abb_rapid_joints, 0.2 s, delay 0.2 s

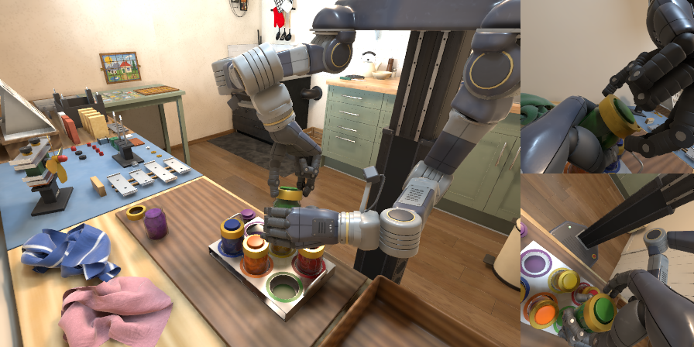R joints 12 82 -79 79 103 -95 -121, 433 28 236, 30 29 -91, -95 -1 -31, 65, tips 15 7 125, 24 86 126, 6 87 126, -10 40 66, -22 39 59. L joints 80 -14 -66 99 68 -67 -23, 452 9 175, 5 -92 -38, -95 7 -31, 17, tips 15 -29 122, 21 -65 124, 5 -56 121, -12 -64 120, -28 -85 110. Torso joints 640. Base. Camera 757 375 524, -52 -72 -47, -81 59 0
T_ROB_R: MoveAbsJ [12.5,81.7,-78.7,78.7,103.2,-94.8,-121.2], vmax, fine, tool0;
T_ROB_R: g_MoveTo 65.1;
T_ROB_R: Set_thumb [15.3,6.5,124.5];
T_ROB_R: Set_index [24.0,86.5,125.6];
T_ROB_R: Set_middle [6.4,86.7,125.7];
T_ROB_R: Set_ring [-9.7,40.1,66.3];
T_ROB_R: Set_little [-21.5,38.8,59.3];
T_ROB_L: MoveAbsJ [79.7,-14.4,-66.2,99.0,68.1,-67.2,-22.7], vmax, fine, tool0;
T_ROB_L: g_MoveTo 16.7;
T_ROB_L: Set_thumb [15.2,-29.0,122.1];
T_ROB_L: Set_index [20.8,-65.2,124.0];
T_ROB_L: Set_middle [4.8,-56.1,120.9];
T_ROB_L: Set_ring [-11.7,-63.6,120.3];
T_ROB_L: Set_little [-27.9,-84.6,109.8];
Set_torso [640.0];
Set_base [0.0,0.0,0.0];

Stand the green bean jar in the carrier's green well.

T_ROB_R: MoveAbsJ [8.6,84.0,-80.4,77.8,100.3,-99.5,-129.7], vmax, fine, tool0;
T_ROB_R: g_MoveTo 55.9;
T_ROB_R: Set_thumb [15.3,15.5,124.5];
T_ROB_R: Set_index [23.9,82.0,125.6];
T_ROB_R: Set_middle [6.4,81.5,125.5];
T_ROB_R: Set_ring [-9.7,40.1,65.3];
T_ROB_R: Set_little [-21.4,38.8,58.2];
T_ROB_L: MoveAbsJ [79.6,-14.3,-66.3,99.2,67.9,-67.2,-22.5], vmax, fine, tool0;
T_ROB_L: g_MoveTo 1.6;
T_ROB_L: Set_thumb [18.8,-52.1,115.5];
T_ROB_L: Set_index [20.2,-50.4,120.5];
T_ROB_L: Set_middle [4.9,-54.8,120.4];
T_ROB_L: Set_ring [-11.3,-60.0,119.4];
T_ROB_L: Set_little [-27.9,-84.9,109.8];
Set_base [-0.1,-0.2,0.0];
